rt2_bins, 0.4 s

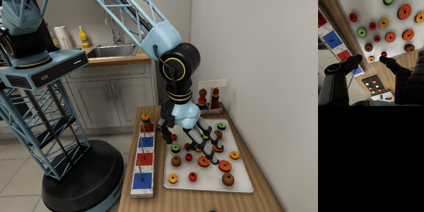R 819 -130 127, -2 1 -100, 99 -14 -2, 48, tips 0 -37 176, 30 124 157, 0 35 178, -30 125 157. Camera 922 -511 546, -33 76 -56, 93 35 -7

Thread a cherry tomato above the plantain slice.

0 167 101 86 128 127 88 175 128 128 128 128 128 128 128 128 128 128 128 128
